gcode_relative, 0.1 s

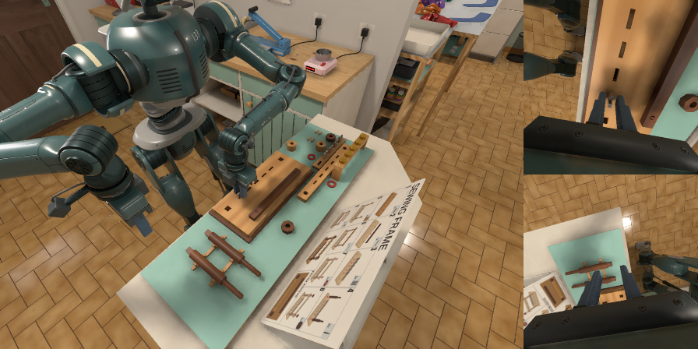R 372 -370 242, 0 0 -100, -100 1 0, 34. L 379 -79 70, 1 1 -100, 100 -1 1, 18. Base. Camera 762 -433 712, -43 52 -74, 78 62 -2

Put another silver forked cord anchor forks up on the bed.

T2 G91 G1 X1.1 Y3.9 Z11.1 A0.0 B0.0 C0.0 S22.4
